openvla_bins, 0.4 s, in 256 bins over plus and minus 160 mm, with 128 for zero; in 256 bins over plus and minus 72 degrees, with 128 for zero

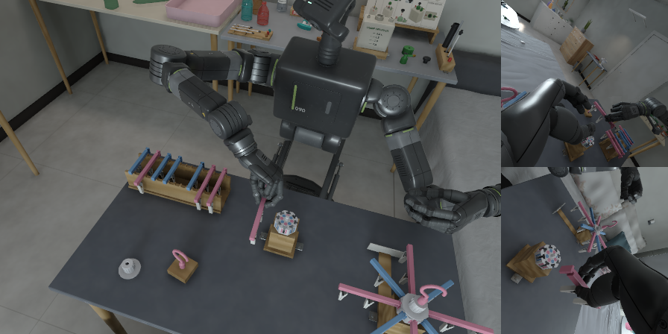R 33 83 802, -10 90 43, 96 20 -20, 7, tips 15 36 124, 24 57 125, 7 58 125, -10 42 56, -22 42 51. L 353 68 690, -87 -25 42, 47 -62 63, 23, tips 15 -28 124, 23 -66 125, 6 -66 125, -10 -40 66, -21 -39 59. Base. Camera 861, 6 -68 -73

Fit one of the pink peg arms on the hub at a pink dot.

163 171 125 127 128 128 0 128 128 128 128 128 128 128 128 128 128 128 128 128 128 128 128 129 128 128 128 128 62 128 128 128 128 128 128 128 128 128 128 128 128 128 128 128 128 128 128
